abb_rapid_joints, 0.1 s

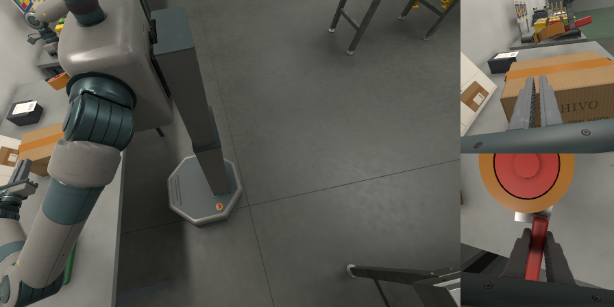R joints 66 78 -78 90 -77 80 12, 492 -535 157, -9 30 -95, -6 -95 -30, 22. L joints 50 37 -75 85 -30 37 -98, 627 4 167, 10 -98 -17, -99 -10 0, 8. Torso joints 806. Base. Camera -153 550 840, -7 -48 -88, -97 24 -5
T_ROB_R: MoveAbsJ [65.9,77.7,-78.5,90.3,-76.5,79.9,11.8], vmax, fine, tool0;
T_ROB_R: g_MoveTo 21.7;
T_ROB_L: MoveAbsJ [50.5,37.5,-74.5,85.1,-30.1,36.8,-97.6], vmax, fine, tool0;
T_ROB_L: g_MoveTo 7.8;
Set_torso [806.3];
Set_base [0.0,0.0,0.0];

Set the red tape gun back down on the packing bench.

T_ROB_R: MoveAbsJ [64.0,75.2,-79.1,83.6,-84.4,74.5,3.9], vmax, fine, tool0;
T_ROB_R: g_MoveTo 0.4;
T_ROB_L: MoveAbsJ [50.4,37.5,-74.5,85.1,-30.1,36.8,-97.6], vmax, fine, tool0;
T_ROB_L: g_MoveTo 8.9;
